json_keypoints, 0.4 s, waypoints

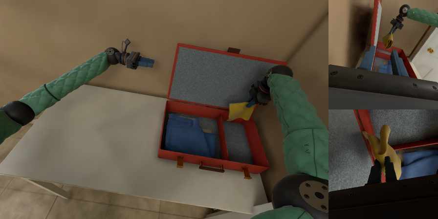R 1010 -637 276, 15 3 -99, -97 -18 -15, 10. L 1016 -85 345, 18 -98 0, -98 -18 12, 36. Base. Camera 357 -304 799, 64 10 -76, 30 -95 12
{"right": {"points": [992.5, -640.7, 394.3, 1024.7, -634.4, 277.9, 995.7, -639.8, 273.4]}, "left": {"points": [994.0, 33.2, 345.5, 988.5, -89.8, 348.3, 1042.8, -79.8, 341.8]}, "base": [0.0, 0.0, 0.000]}

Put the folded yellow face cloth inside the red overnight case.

{"right": {"points": [1013.7, -680.2, 362.2, 1042.2, -674.1, 245.0, 1016.5, -679.0, 241.5]}, "left": {"points": [993.4, 32.9, 344.5, 987.8, -90.1, 347.3, 1042.1, -80.2, 340.8]}, "base": [0.3, -0.4, 0.000]}
